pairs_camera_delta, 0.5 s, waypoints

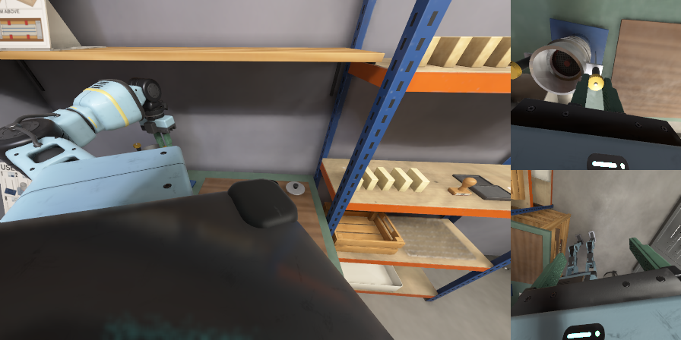R 459 184 -47, 1 79 61, 44 55 -71, 110. L -352 -92 673, 0 79 62, 97 14 -18, 24. Base. Head 64 38. Camera 599, 0 -79 -62

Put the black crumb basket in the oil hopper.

L: position x=+0 y=-2 z=-1 rotation rx=+0.0 ry=+0.3 rz=+0.3 grip=+18 | base forward=+0 left=+0 turn_left=+0.0 | head pan=-0.1 tilt=+0.0
